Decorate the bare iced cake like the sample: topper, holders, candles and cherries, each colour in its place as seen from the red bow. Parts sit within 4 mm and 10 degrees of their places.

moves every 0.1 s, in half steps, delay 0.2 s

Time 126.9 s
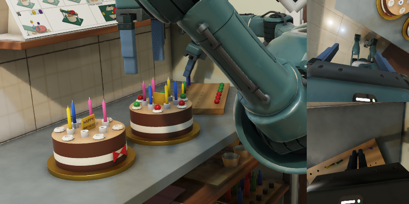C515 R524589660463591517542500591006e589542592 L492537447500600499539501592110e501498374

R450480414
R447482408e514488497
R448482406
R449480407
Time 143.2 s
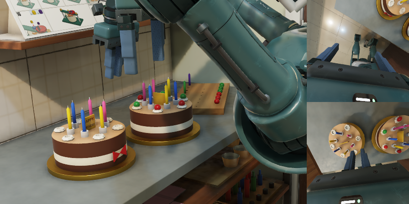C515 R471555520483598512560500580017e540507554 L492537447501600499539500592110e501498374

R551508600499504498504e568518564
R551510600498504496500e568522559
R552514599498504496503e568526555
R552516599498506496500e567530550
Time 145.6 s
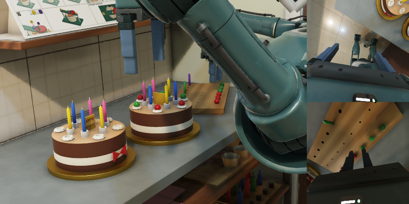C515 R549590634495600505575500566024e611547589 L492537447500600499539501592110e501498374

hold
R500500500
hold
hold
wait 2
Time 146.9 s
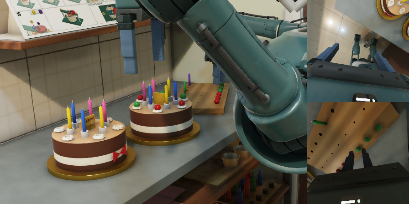C515 R551592636495600505575500566024e613549589 L492537447500600499539501592110e501498374

R498530501
R498518501
hold
hold
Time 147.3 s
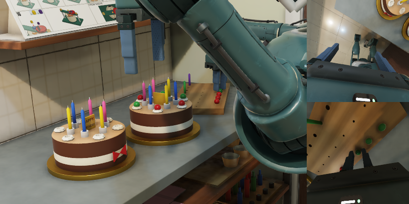C515 R551599636495600505575500566024e614550589 L492537447500600499539501592110e501498374

R500500500500502500497
R500500500500502500496
R500500500500500500500
R500500500500500500497
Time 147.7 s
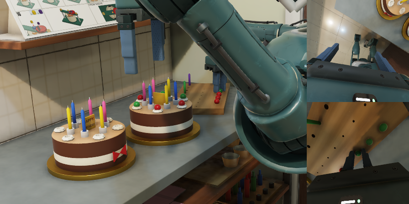C515 R551599636495600505576500565021e614550589 L492537447500600499539501592110e501498374

hold
R499502498500500500497
hold
hold
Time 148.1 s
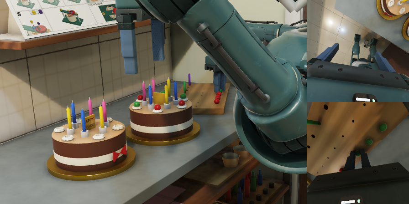C515 R551599636495600505576500565017e614550589 L492537447500600499539501592110e501498374

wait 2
R499490498
R494478497
R476470488
R456466476
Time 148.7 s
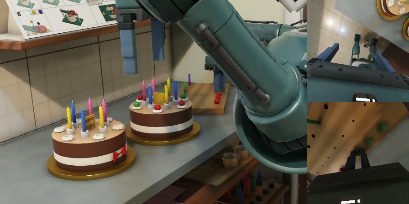C515 R551599635496600505576500565016e614550589 L492537447500600499539501592110e501498374

R435460462
R421456449
R416456440
R418460435
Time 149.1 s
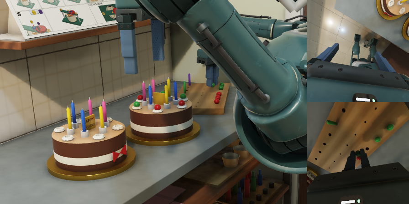C515 R542591631496600505576500565016e608546590 L492537447500600499539501592110e501498374

R419464432e448464500
R420466429
R422466426
R423472423
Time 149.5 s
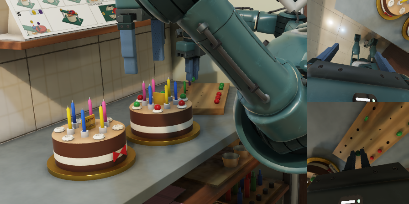C515 R524583617496600505576500565016e596539591 L492537447500600499539501592110e501498375

R425476422
R426476419e435468485
R428478416e435466480
R430480415e433472477
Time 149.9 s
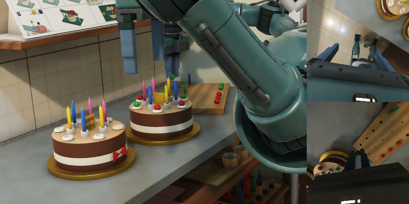C515 R507576600496600506576500565016e583533590 L492537447500600499539501592110e501498375

R429486413e431476473
R431488412e429476468
R432490409
R434494410
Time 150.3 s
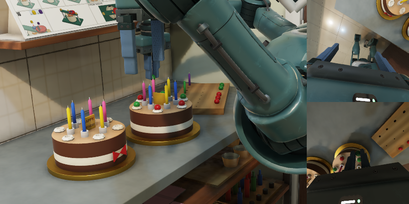C515 R491572582496600506576500565016e568526584 L492537447500600499539501592110e501498375

R434498410
R434500410
R434504410e431490442
R434506410e431492435
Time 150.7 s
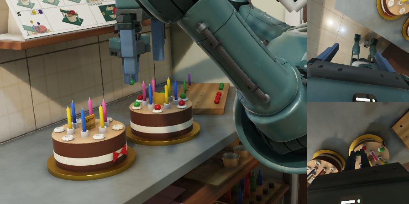C515 R476571562496600505576500565016e551523576 L492537447500600499539501592110e501498375

R434510410e432502432
R433516411e431512426
R431522417e434518417
R433528425
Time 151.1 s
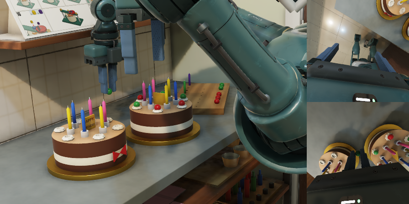C515 R462572543496600505576499565016e535522562 L492537447500600499539501592110e501498375

R447524447
R464518467
R482510487
R491504496
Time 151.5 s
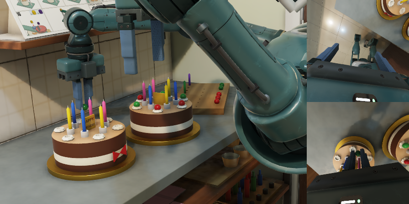C515 R448577527496600505576499565016e522527544 L492537447501600499539501592110e501498375

hold
hold
hold
hold
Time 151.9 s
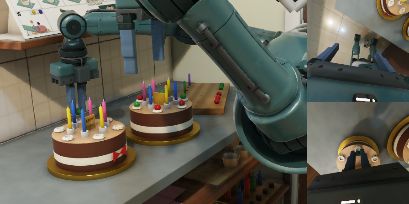C515 R445578525496600505576500565016e520529540 L492537447500600499539501592110e501498375

hold
R501500502
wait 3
R501510502
R499518503500498500500
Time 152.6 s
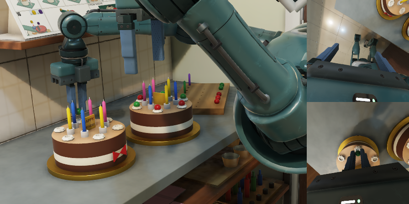C515 R445578525495600505576500565016e520529540 L492537447500600499539501592110e501498374

R499522503
R500520500
hold
hold
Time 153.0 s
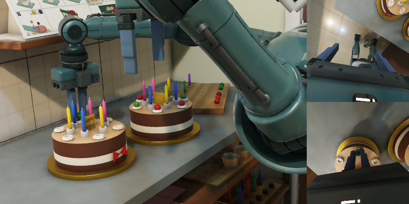C515 R445582525495600505575500566016e520531541 L492537447501600499539501592110e501498374

R500500500
hold
R500500500500500500509
hold
hold
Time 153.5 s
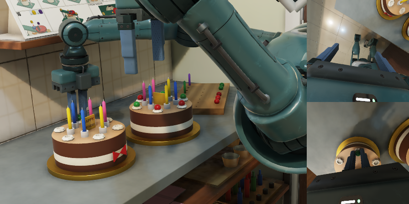C515 R445583525495600505575500566017e520531542 L492537447500600499539501592110e501498374

hold
R500498500
R501482502
R507464505500502500500
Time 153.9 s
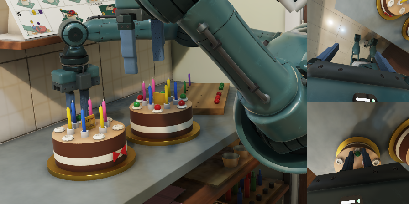C515 R445583525495600505575500566025e520531542 L492537447500600499539501592110e501498374

R526448523500506500500
R548438544501510502500e543452556
R564440561502516504500e559448573
R572450568503522501500e569458574
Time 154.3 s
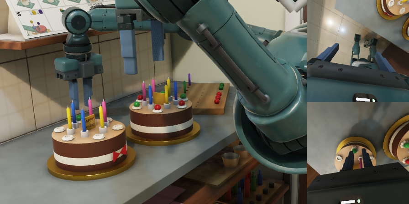C515 R449574529495600506577500564025e522528544 L492537447501600499539500592110e501498374

R578462570503526501500
R579470572503528501500
R582476574505530502500
R582480574505530502500e580486557
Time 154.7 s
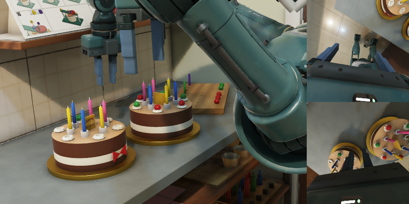C515 R465564543494599509587500550025e537518560 L492537447501600499539500592110e501498374

R583488576504532500500e582490552
R585494575504532500500e582498547
R585502575504532500500e581508546
R584506573504532500500e581514541
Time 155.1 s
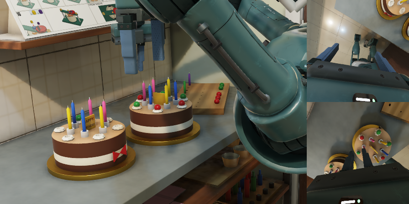C515 R483561560496599514596500528025e554515573 L492537447501600499539500592110e501498374

R585514570504530500500
R584520569506528499500
R584528569506526499500
R585534566504524500500
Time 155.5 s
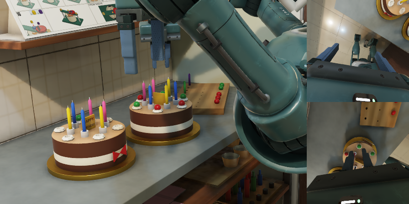C515 R502563575498598518600501505025e573519583 L492537447501600499539500592110e501498374

R583542562502518499500
R581548559502512499500e580550514
R579556555
R578560549
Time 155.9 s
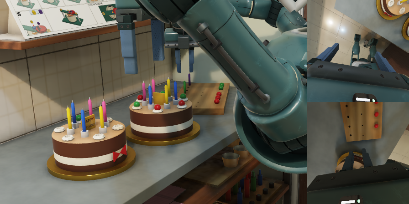C515 R520571589501598520599501489025e590529589 L492537447501600499539500592110e501498374

R576568546
R569568540
R551554527
R533536516
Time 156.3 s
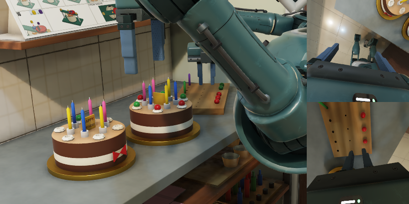C515 R537585599502598520599501488025e608543590 L492537447501600499539500592110e501498374

R517520507
R506508503
R501502502
hold
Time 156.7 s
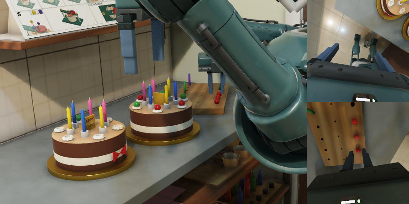C515 R544592602502598521599501488025e616551588 L492537447501600499539500592110e501498374

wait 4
R499500498
hold
hold
hold
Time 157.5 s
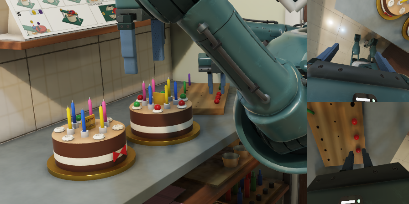C515 R544592603502598521599500488025e616551588 L492537447500600499539501592110e501498374

R499514503
R500530504
R500536504
R499532503
R499518503
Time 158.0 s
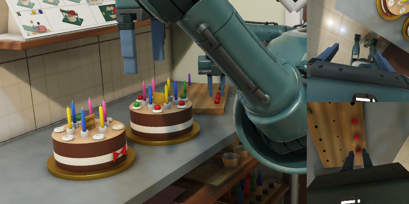C515 R544595603502598521599500488025e617551588 L492537447500600499539501592110e501498374

hold
hold
R500500500499500498497
R500500500499500498496
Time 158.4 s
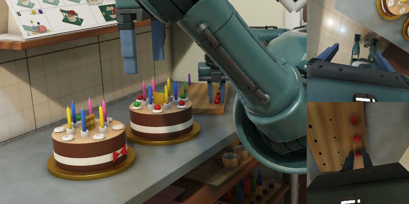C515 R544599604502598521599500488025e617552587 L492537447500600499539501592110e501498374

hold
R500500500500500500497
hold
R498500501501500502497
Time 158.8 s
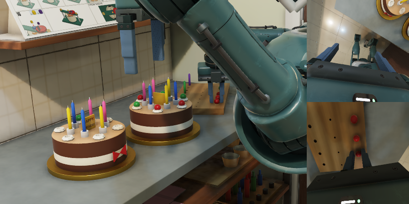C515 R544599604503598520599499488018e617552588 L492537447500600499539501592110e501498374

hold
R500502500
hold
hold
R499480498
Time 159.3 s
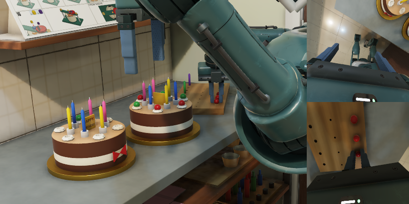C515 R544599604502598521599500488016e617552587 L492537447500600499539501592110e501498374

R494458494
R479432482500494500500
R463418468499486498500
R444418455500480500500
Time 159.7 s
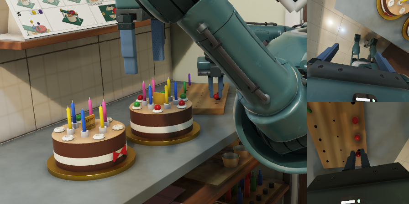C515 R543593603502598521599500489016e616551588 L492537447500600499539501592110e501498374

R433428447500474500500
R426438442500470500500
R421446440500468500500e428434497
R417452438500466500500
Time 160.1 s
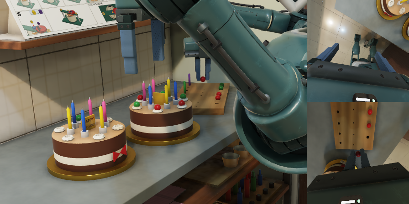C515 R530576593499598521600500505016e605541590 L492537447500600499539501592110e501498375

R415456438500464500500
R414466439500464500500
R414470439500464500500
R414474437500462500500
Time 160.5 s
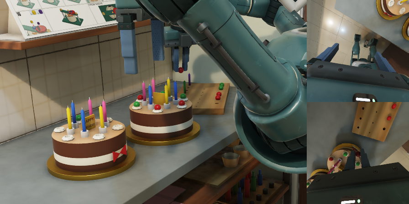C515 R512566579494598520595500531016e588528588 L492537447500600499539501592110e501498374

R415478438498462501500e427468469
R416482440499462503500e428472466
R417484442501462502500e428480463
R416490440500462500500e425488461
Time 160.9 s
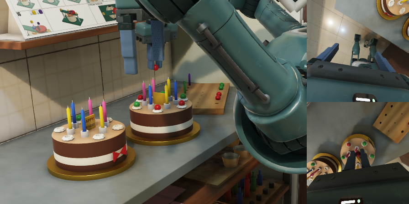C515 R493561566489598517583500556016e571520583 L492537447500600499539501592110e501498375

R415494438500462500500e426494458
R417496438499462503500e426498453
R416500436501462502500e427502448
R413506433501462502500e426506442
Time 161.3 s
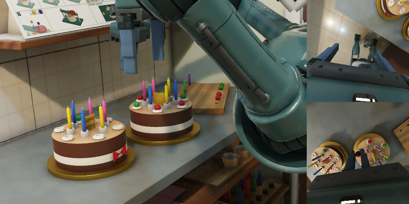C515 R475559553485598513563500578016e554516574 L492537447500600499539501592110e501498374

R414512432500462500500e427512435
R417518429500464500500e429520429
R419522428499466503500e431524426
R422532426499466503500e436528421
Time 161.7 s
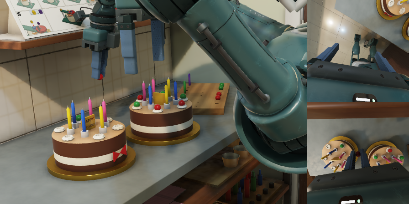C515 R456560538482598508538500592016e538518561 L492538447500600499539501592110e501498374

R430540424501468502500
R443552422501472502500
R456558426500476500500
R473552444500482500500
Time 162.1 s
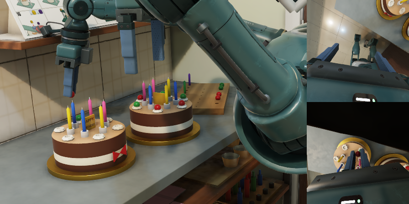C515 R440568521480598503514500599016e523524543 L492537447500600499539501592110e501498375

R488536464501488502500
R498520483
R499508494
R500502500500500500500
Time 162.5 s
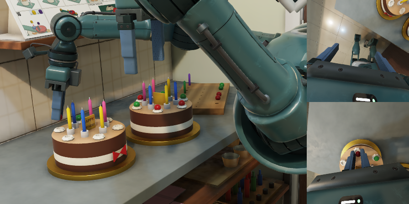C515 R435578510479598501502500600016e517532533 L492537447500600499539501592110e501498375

R500500500
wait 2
R500510500
R500518500
R500522500
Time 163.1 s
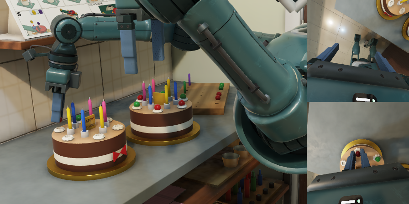C515 R435578510479598501502500600016e517532533 L492537447500600499539501592110e501498375

R500518500
R500512500
hold
hold
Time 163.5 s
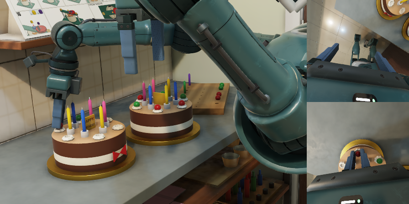C515 R435582510479598501502500600016e517534534 L492537447501600499539501592110e501498374

R500500500500498500509
hold
hold
hold
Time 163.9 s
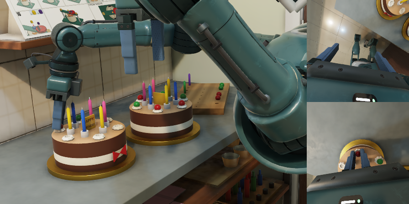C515 R435583510479598501501500600019e517534534 L492537447500600499539501592110e501498374

R500496500
R501480502
R504460503e504476495
R514436513500498500500e513462507
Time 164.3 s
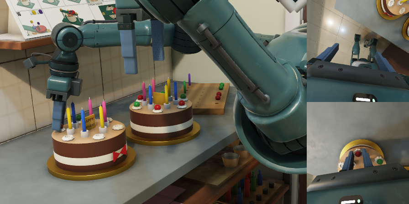C515 R435583510479598500501500600025e517534534 L492537447500600499539501592110e501498374

R527420529499496498500e519456524
R542418546498492496500e529456546
R553428558501488497500e539460565
R561446565501486497500e547468577
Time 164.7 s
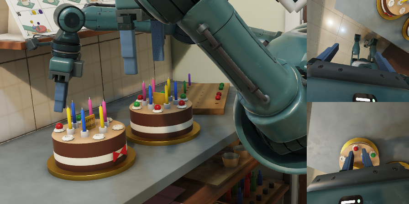C515 R438570513479598500500500600025e520527536 L492537447501600499539500592110e501498374

R569458570500486496500e554476580
R572468573500486496500e557484578
R576478575500484496500e561492576
R576490575502484495500e563500573
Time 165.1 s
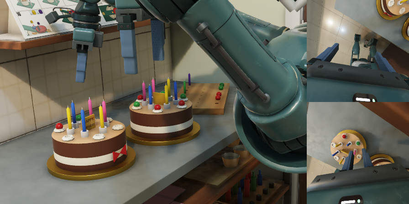C515 R451557527482598498490500599025e530520552 L492537447501600499539500592110e501498374

R578496574502484495500e565506567
R578504574502482495500e568512564
R578510574501482493500e569516558
R578516574501482493500e569522554
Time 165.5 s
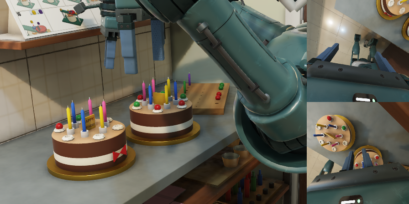C515 R468554543485599497478500598025e544519569 L492537447501600499539500592110e501498374

R577522572502482495500e574524549
R576526571502482495500
R578528570502480495500
R576532571502480495500
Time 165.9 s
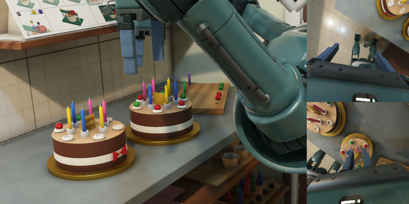C515 R485557559489599496465500594025e560524581 L492537447501600499539500592110e501498374

R575536569502482495500
R574538567504482495500
R574540567504482495500e572528516
R574542567503482496500e572530512
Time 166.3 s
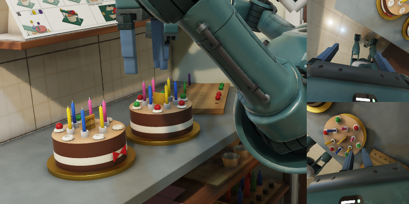C515 R502564574493600496451500587025e576531588 L492537447501600499539500592110e501498374

R574544567503484496500e570534508
R574546567503484496500e565534504
R573546565503484496500e565532499
R572548564503486496500
